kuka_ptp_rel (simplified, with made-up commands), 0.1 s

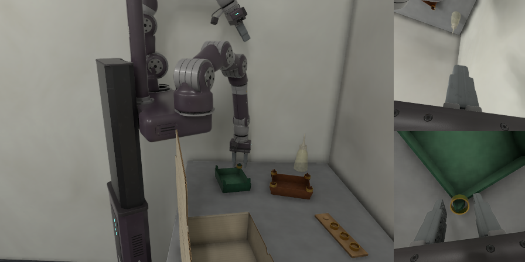R joints -33 71 25 69 0 15 -15, 402 35 55, 0 0 -100, -75 66 0, 42. L joints -19 -11 9 104 -1 47 1, 429 65 632, 49 -16 -85, 32 95 0, 0. Torso joints 941. Base. Camera -314 -974 658, 41 85 -33, 90 -44 -1

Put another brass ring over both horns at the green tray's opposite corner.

R: PTP_REL {A1 -0.04, A2 -1.46, A3 0.25, A4 1.13, A5 -0.03, A6 0.07, A7 0.07}
L: PTP_REL {A1 -0.01, A2 -0.06, A3 0.00, A4 0.05, A5 -0.01, A6 0.00, A7 0.01}
